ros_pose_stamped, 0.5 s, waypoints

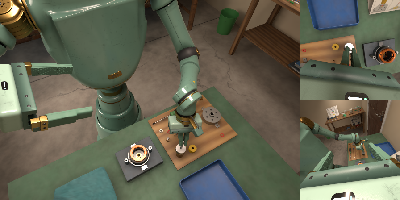R 415 -146 535, -3 91 -41, 100 2 -3, 110. L 499 120 143, 31 -12 -94, -38 -92 -1, 7. Base. Camera 683 -125 820, -50 27 -82, 48 88 0
right_pose: {position: {x: 0.4152, y: -0.1462, z: 0.5351}, orientation: {x: -0.592, y: -0.594, z: -0.371, w: 0.399}}
right_gripper: {position: 0.1100}
left_pose: {position: {x: 0.4995, y: 0.1202, z: 0.1429}, orientation: {x: 0.966, y: -0.193, z: 0.168, w: 0.028}}
left_gripper: {position: 0.0071}
base: {forward: 0.0000, left: 0.0000, turn_left: 0.000}

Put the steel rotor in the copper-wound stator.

right_pose: {position: {x: 0.4152, y: -0.1458, z: 0.5355}, orientation: {x: -0.592, y: -0.594, z: -0.372, w: 0.397}}
left_pose: {position: {x: 0.4674, y: 0.0530, z: 0.1870}, orientation: {x: 0.966, y: -0.192, z: 0.170, w: 0.028}}
left_gripper: {position: 0.0003}
base: {forward: 0.0002, left: 0.0001, turn_left: 0.000}
